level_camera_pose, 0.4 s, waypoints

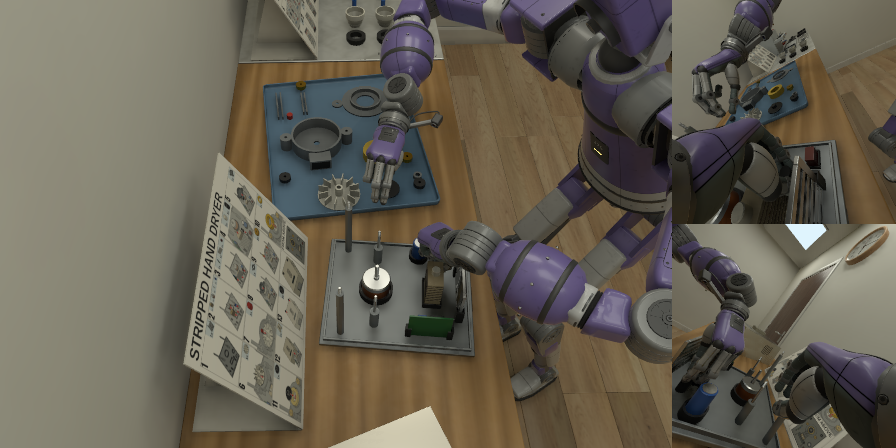R 79 895 798, -19 82 -54, -27 -57 -77, 12, tips 15 34 125, 24 60 125, 7 60 126, -10 40 66. L 195 977 691, 3 100 4, 43 2 -90, 9, tips 15 -33 124, 24 -58 125, 7 -57 124, -10 -43 56. Base. Camera 1027, -1 78 63, 100 1 0
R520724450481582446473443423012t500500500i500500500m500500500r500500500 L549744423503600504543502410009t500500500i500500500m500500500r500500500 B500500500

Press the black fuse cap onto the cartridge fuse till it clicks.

L549746423504600504543502410000t501486496i498508497m500505498
